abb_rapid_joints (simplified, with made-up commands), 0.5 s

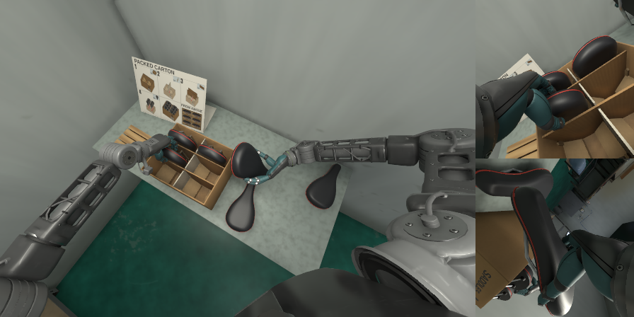R joints 25 71 -75 102 0 51 -62, 388 -191 251, 71 70 6, -67 71 -21, 96, tips 16 -14 122, 21 106 124, 5 109 124, -12 107 122. L joints 66 33 -87 79 83 -38 -16, 601 65 235, 2 -3 -100, -53 85 -4, 43, tips 15 -17 124, 24 -75 125, 6 -76 125, -10 -40 66. Torso joints 458. Base. Head -30 68. Camera 209 -29 897, 32 -19 -93, -50 -86 0
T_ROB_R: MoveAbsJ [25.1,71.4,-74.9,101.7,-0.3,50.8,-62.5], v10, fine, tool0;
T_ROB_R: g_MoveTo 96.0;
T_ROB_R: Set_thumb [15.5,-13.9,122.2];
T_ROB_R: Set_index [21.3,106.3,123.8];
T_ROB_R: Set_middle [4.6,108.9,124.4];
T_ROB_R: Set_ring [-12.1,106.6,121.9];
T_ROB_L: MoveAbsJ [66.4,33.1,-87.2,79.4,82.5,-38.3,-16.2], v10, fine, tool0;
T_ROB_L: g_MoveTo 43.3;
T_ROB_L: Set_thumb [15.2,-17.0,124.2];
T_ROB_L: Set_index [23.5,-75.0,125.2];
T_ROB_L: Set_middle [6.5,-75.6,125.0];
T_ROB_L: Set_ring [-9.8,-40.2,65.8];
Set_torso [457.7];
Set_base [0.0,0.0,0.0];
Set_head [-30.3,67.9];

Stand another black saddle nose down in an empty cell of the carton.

T_ROB_R: MoveAbsJ [25.2,71.4,-74.9,101.8,-0.3,50.7,-62.4], v10, fine, tool0;
T_ROB_R: g_MoveTo 92.0;
T_ROB_R: Set_thumb [11.4,19.3,124.2];
T_ROB_R: Set_index [18.9,79.3,128.8];
T_ROB_R: Set_middle [5.4,94.2,125.5];
T_ROB_R: Set_ring [-10.6,96.4,123.9];
T_ROB_L: MoveAbsJ [66.7,33.3,-87.1,79.8,82.5,-38.5,-16.0], v10, fine, tool0;
T_ROB_L: g_MoveTo 28.8;
T_ROB_L: Set_thumb [15.2,-23.9,124.3];
T_ROB_L: Set_index [23.5,-67.2,125.2];
T_ROB_L: Set_middle [6.4,-66.1,125.0];
T_ROB_L: Set_ring [-10.0,-40.2,66.6];
Set_base [0.1,0.2,0.0];
Set_head [-30.4,67.9];
